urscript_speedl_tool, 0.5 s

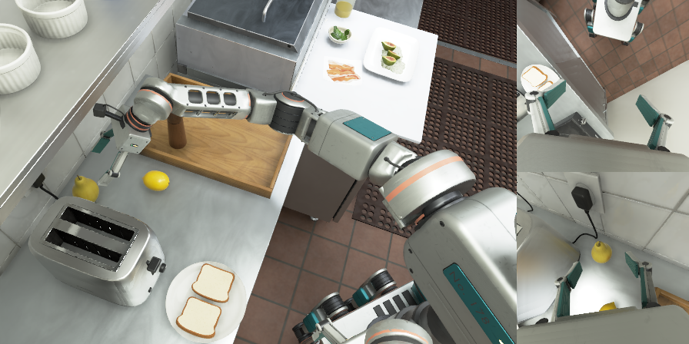R -321 913 559, -60 77 -22, -33 1 94, 96. L 222 779 57, 0 100 0, 44 0 -90, 144. Camera 1945, 8 85 52, 100 -10 0

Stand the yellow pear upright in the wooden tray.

speedl(in_tool([0.004, -0.003, 0.006, 0.00, 0.00, 0.00]), a=5) # right
rq_move(86) # right
speedl(in_tool([0.000, 0.000, 0.000, 0.00, 0.00, 0.00]), a=5) # left
rq_move(0) # left
